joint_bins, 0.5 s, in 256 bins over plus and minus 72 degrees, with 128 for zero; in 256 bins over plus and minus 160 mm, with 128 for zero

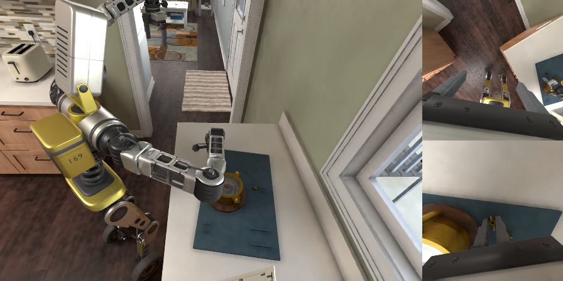R joints 90 75 -102 114 -95 79 -107, 375 -342 40, 0 0 -100, 56 83 0, 14. L joints 141 6 -132 35 -35 115 -158, 487 154 465, 0 0 -100, 0 -100 0, 110. Torso joints 459. Base. Camera -151 -737 846, 56 45 -69, 67 -74 6

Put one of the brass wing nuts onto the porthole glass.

145 157 146 145 144 159 75 16 128 128 128 128 128 128 128 255 128 128 128 128
